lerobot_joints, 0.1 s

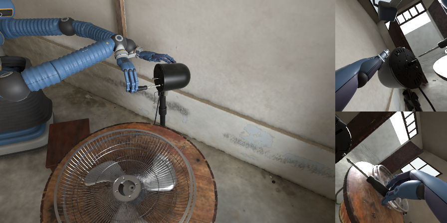R joints 154 51 -118 84 47 -112 91, 878 -624 862, -5 -48 -88, 19 -87 46, 20, tips 14 28 144, 25 63 143, 7 63 144, -10 53 137. L joints 127 -16 -94 36 85 -11 33, 1050 -469 807, 31 -66 -68, -67 36 -65, 18, tips 62 -120 84, 33 -153 119, -17 -153 126, -23 -142 126. Torso joints 12. Camera 765 -1476 1616, 23 65 -73, 96 -29 5
{"right_j1.pos": 154.0, "right_j2.pos": 51.0, "right_j3.pos": -118.4, "right_j4.pos": 84.2, "right_j5.pos": 46.7, "right_j6.pos": -111.9, "right_j7.pos": 90.9, "right_grip.pos": 17, "right_thumb_x.pos": 13.5, "right_thumb_y.pos": 28.0, "right_thumb_z.pos": 144.0, "right_index_x.pos": 24.8, "right_index_y.pos": 62.7, "right_index_z.pos": 143.5, "right_middle_x.pos": 6.6, "right_middle_y.pos": 63.4, "right_middle_z.pos": 143.8, "right_ring_x.pos": -9.7, "right_ring_y.pos": 52.7, "right_ring_z.pos": 137.4, "left_j1.pos": 127.5, "left_j2.pos": -15.7, "left_j3.pos": -94.2, "left_j4.pos": 35.9, "left_j5.pos": 85.2, "left_j6.pos": -11.0, "left_j7.pos": 33.5, "left_grip.pos": 16, "left_thumb_x.pos": 61.6, "left_thumb_y.pos": -120.2, "left_thumb_z.pos": 83.7, "left_index_x.pos": 32.6, "left_index_y.pos": -153.1, "left_index_z.pos": 118.9, "left_middle_x.pos": -16.6, "left_middle_y.pos": -153.3, "left_middle_z.pos": 126.0, "left_ring_x.pos": -23.3, "left_ring_y.pos": -142.1, "left_ring_z.pos": 126.1, "t1.pos": 11.9}

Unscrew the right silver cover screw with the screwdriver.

{"right_j1.pos": 151.8, "right_j2.pos": 51.9, "right_j3.pos": -109.5, "right_j4.pos": 72.4, "right_j5.pos": 66.6, "right_j6.pos": -110.4, "right_j7.pos": 86.1, "right_grip.pos": 4, "right_thumb_x.pos": 17.4, "right_thumb_y.pos": 53.8, "right_thumb_z.pos": 140.9, "right_index_x.pos": 21.0, "right_index_y.pos": 42.0, "right_index_z.pos": 135.1, "right_middle_x.pos": 5.3, "right_middle_y.pos": 50.5, "right_middle_z.pos": 137.9, "right_ring_x.pos": -9.4, "right_ring_y.pos": 51.9, "right_ring_z.pos": 137.1, "left_j1.pos": 126.7, "left_j2.pos": -16.6, "left_j3.pos": -91.2, "left_j4.pos": 34.8, "left_j5.pos": 91.4, "left_j6.pos": -16.0, "left_j7.pos": 26.0, "left_grip.pos": 2, "left_thumb_x.pos": 61.5, "left_thumb_y.pos": -120.8, "left_thumb_z.pos": 83.5, "left_index_x.pos": 30.2, "left_index_y.pos": -129.1, "left_index_z.pos": 135.0, "left_middle_x.pos": -20.6, "left_middle_y.pos": -140.2, "left_middle_z.pos": 133.1, "left_ring_x.pos": -15.5, "left_ring_y.pos": -130.6, "left_ring_z.pos": 132.7, "t1.pos": 10.2}
